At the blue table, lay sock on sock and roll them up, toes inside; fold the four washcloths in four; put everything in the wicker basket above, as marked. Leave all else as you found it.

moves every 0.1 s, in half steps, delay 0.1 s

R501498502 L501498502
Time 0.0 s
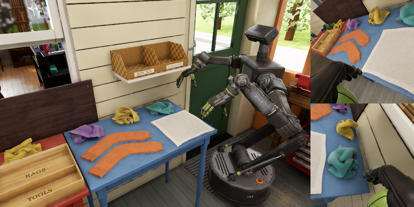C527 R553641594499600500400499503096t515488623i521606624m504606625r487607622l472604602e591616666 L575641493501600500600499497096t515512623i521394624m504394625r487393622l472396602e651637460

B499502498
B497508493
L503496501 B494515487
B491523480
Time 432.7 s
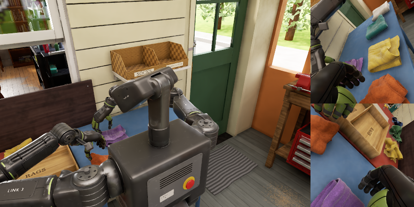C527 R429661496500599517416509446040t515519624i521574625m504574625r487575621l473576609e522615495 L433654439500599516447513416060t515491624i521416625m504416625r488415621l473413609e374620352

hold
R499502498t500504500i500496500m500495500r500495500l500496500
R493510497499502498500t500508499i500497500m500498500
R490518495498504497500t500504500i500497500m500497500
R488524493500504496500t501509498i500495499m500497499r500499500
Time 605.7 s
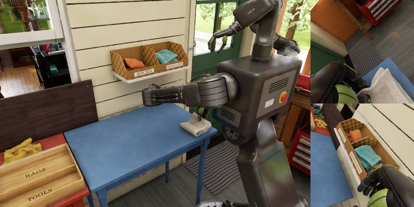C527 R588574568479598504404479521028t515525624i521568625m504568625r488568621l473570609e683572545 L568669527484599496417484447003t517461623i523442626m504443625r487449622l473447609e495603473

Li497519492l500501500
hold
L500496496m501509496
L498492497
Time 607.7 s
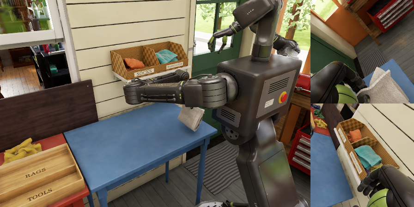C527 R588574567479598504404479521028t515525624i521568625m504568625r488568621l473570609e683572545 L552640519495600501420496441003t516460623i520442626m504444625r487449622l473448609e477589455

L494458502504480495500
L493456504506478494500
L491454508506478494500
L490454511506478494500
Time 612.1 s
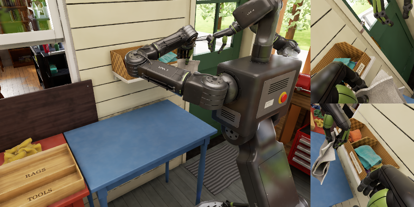C527 R588574568479598504404479521028t515525624i521568625m504568625r488568621l473570609e683572545 L544581540500598520500520402002t513460623i520442626m504443626r488449622l473448609e483558464

L496444519503476501500
L494446520503476501500
L495452518504478500500i499520492
L495470508503486501500
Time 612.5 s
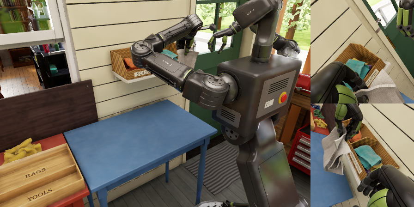C527 R589574568479598504404479521028t515525624i521568625m504568625r488568621l473570609e683572545 L542570545496598521517522404002t512460623i520442626m504443626r488448622l473448609e489550468

hold
Lm500511495
L498500497
hold
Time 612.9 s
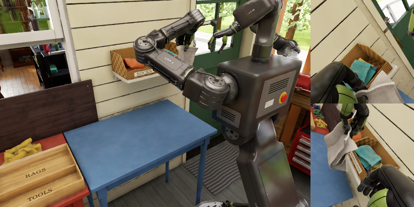C527 R588574568479598504404479521028t515525624i521568625m504568625r488568621l473570609e683572545 L542568546495597522521522405002t511460623i518442626m503443626r488448622l473448609e490549469

hold
hold
L495482508503488501500t507472487
L490466518504478500500
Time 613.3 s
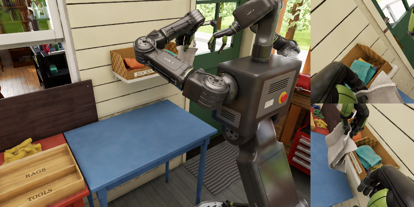C527 R588574568479598504404479521028t515525624i521568625m504568625r488568621l473570609e683572545 L542568546495597522521522405002t511460623i518442626m503443626r488448622l473448609e490549469

L487462525503478501500i502520492e527470513
L484468527503480501500m502511495e527472513
L480472532504480502500l500501500
L475474535504482502500t506472487r500503499
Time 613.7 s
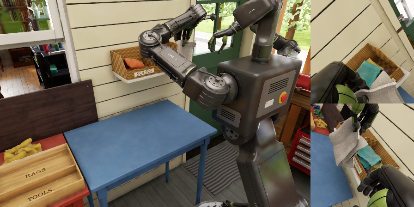C527 R589574568479598504404479521028t515525624i521568625m504568625r488568621l473570609e683572545 L539561552491597523536524410002t513460623i523443626m503442626r488448622l473448609e495543472

L473476539503482501500
L472480542503484501500
L470486543504484502500
L470490543506486501500
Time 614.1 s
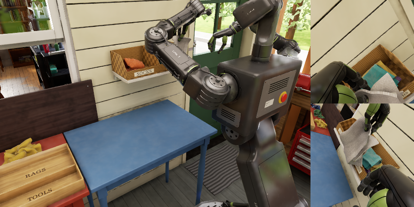C527 R588574568479598504404479521028t515525624i521568625m504568625r488568621l473570609e683572545 L533556561487597522547526416001t512459623i524444626m504442627r487449622l473449609e501541476

L471494540506492501500
L470498538504496500500
L468500539506496498500
L468498539507496500500
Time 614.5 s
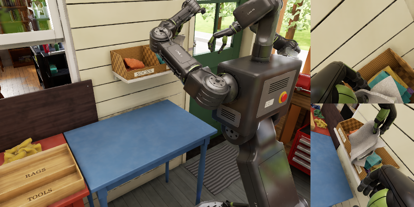C527 R589574568479598504404479521028t515525624i521568625m504568625r488568621l473570609e683572545 L527555572485596524553529420001t512459623i524444626m504442627r487449622l473449609e506542479

L470498538507498500500e516504511
L473500536507500500500
L475502532i495519492
L475504528506500501500
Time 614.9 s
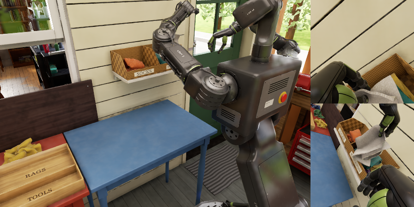C527 R588575568479598504404479521028t515525624i521568625m504568625r488568621l473570609e683572545 L520556581485595528554532422001t512459623i524444626m504442627r487449622l473449609e509543482

L478506526
L481508522504500500500
L485508517504502500500m501512495
L485506514504502500500
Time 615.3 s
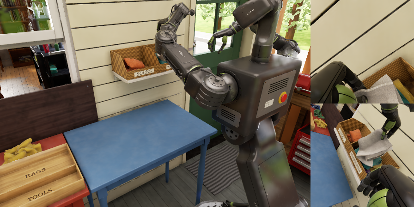C527 R588574568479598504404479521028t515525624i521568625m504568625r488568621l473570609e683572545 L515558588485594531554534423001t510459623i517443626m504443626r487449622l473449609e511546485

L488504510504500500500
L491504508
L493502504503500501500
L496500500
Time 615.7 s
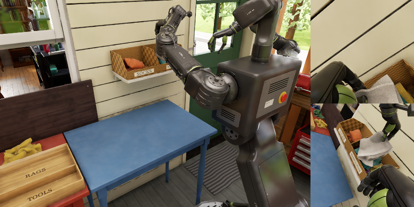C527 R588574568479598504404479521028t515525624i521568625m504568625r488568621l473570609e683572545 L513559592485593533553536423001t510459623i517443626m505443627r487449622l473449609e512548486

L496500498
L498498497
hold
hold
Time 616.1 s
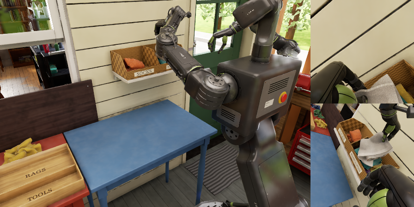C527 R588574568479598504404479521028t515525624i521568625m504568625r488568621l473570609e683572545 L512560592485593533553536424001t510459623i517443626m505443627r487449622l473449609e512548486

hold
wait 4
L500494493
L502490492
L504486491
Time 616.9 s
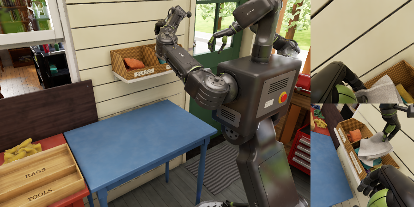C527 R588574568479598504404479521028t515525624i521568625m504568625r488568621l473570609e683572545 L513559592485593534553536424001t510459623i517443626m505443627r487449622l473449609e512548486

L504484491
L506480487501502502500
L506476484
L508474483499502503500
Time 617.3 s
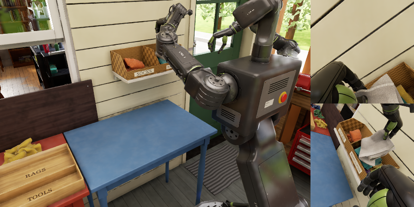C527 R588574568479598504404479521028t515525624i521568625m504568625r488568621l473570609e683572545 L514556591485593534552537423001t510459623i517443626m505443627r487449622l473449609e512546485

L511472481i503521491
L514468477500502500500
L516466473500502500500
L519466467e499476487
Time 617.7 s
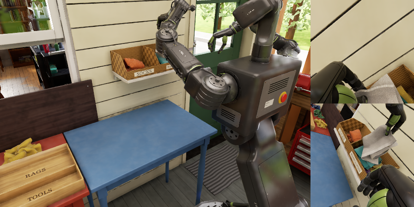C527 R588574568479598504404479521028t515525624i521568625m504568625r488568621l473570609e683572545 L517549586484593534551537422001t510459623i516443626m505443627r487449622l473449609e512542483

L521464463499500503500
L524466456
L529472453
L530484450498504501500
